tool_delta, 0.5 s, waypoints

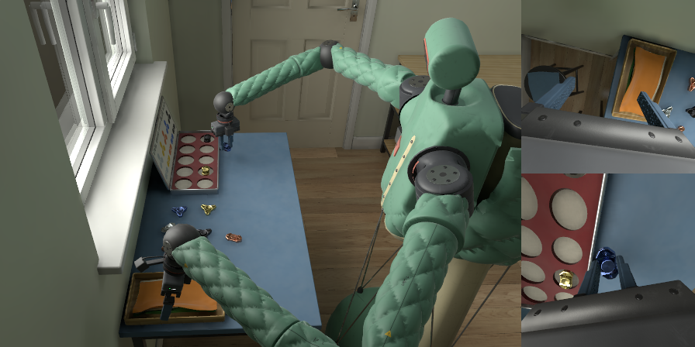R -119 1142 1610, 0 100 -1, 86 0 51, 29. L -217 1005 739, -26 97 -1, -5 0 100, 110. Base. Camera 1217, 1 63 78, 100 -2 0

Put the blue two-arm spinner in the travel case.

R567466503501501544491 L500500500 B500500500
